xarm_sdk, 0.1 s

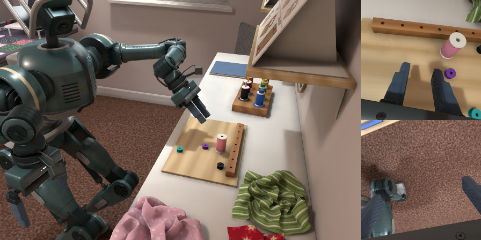R 336 -423 60, 0 0 -100, 0 -100 0, 110. L 558 65 83, 70 -3 -71, -5 -100 0, 31. Base. Camera 793 -769 571, -31 81 -50, 93 37 3
right.set_servo_cartesian([335.7, -423.2, 59.5, 179.9, 0.0, -0.1])
right.set_gripper_position(850)
left.set_servo_cartesian([557.5, 65.0, 83.2, -179.9, -44.8, -3.0])
left.set_gripper_position(242)
base.move(0.0, 0.0, 0.0)

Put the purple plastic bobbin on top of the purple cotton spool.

right.set_servo_cartesian([335.9, -423.5, 59.6, 180.0, 0.0, -0.1])
left.set_servo_cartesian([555.1, 15.5, 70.2, -179.9, -44.8, -2.8])
base.move(-0.1, 0.0, 0.0)
